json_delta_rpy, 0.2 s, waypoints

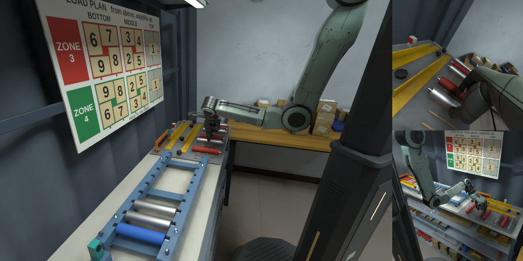R 498 202 916, 7 -6 -100, 77 -63 9, 20, tips 20 30 149, 20 84 150, 8 53 89, -13 48 79. Base. Camera -343 676 1385, 83 -38 -41, -41 -91 2

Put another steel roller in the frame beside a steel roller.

{"arm": {"position": {"x": 0.0, "y": 0.1, "z": -14.1}, "rotation": {"roll": 0.2, "pitch": -0.1, "yaw": 0.0}, "thumb": {"thumb_x": 0.1, "thumb_y": 0.6, "thumb_z": 0.0}, "index": {"index_x": -0.1, "index_y": -0.2, "index_z": -0.1}, "middle": {"middle_x": 0.0, "middle_y": 0.1, "middle_z": 0.2}, "ring": {"ring_x": 0.0, "ring_y": 0.0, "ring_z": 0.1}}}
